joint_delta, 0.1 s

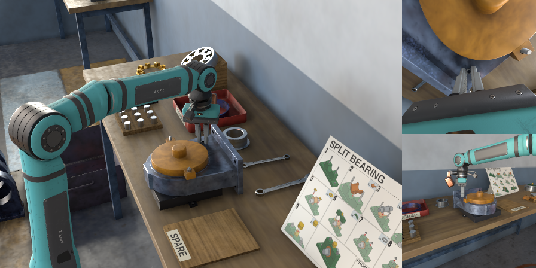R joints -12 -1 101 0 80 -33, 634 121 107, 0 0 -100, -71 70 0, 12. Camera -222 -1222 1054, 46 73 -50, 83 -56 -5

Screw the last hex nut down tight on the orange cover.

R500499481500521343488
